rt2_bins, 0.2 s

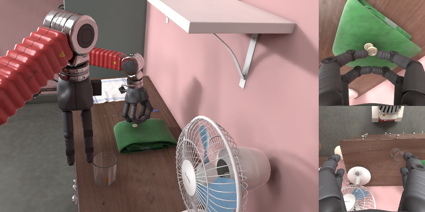R 472 -247 320, 0 0 -100, 0 100 0, 126, tips 18 -74 147, 18 74 147, -18 74 147, -18 -74 147. L 717 127 81, 12 -19 -97, 86 52 0, 15, tips 18 16 131, 18 -15 131, -18 -6 130, -18 6 130. Camera 462 -781 716, 30 81 -51, 95 -29 9

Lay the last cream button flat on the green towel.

0 128 128 128 128 128 128 0 128 128 128 128 128 128 128 128 128 128 128 128 137 108 121 128 127 136 253 128 128 128 128 129 127 128 128 128 128 128 128
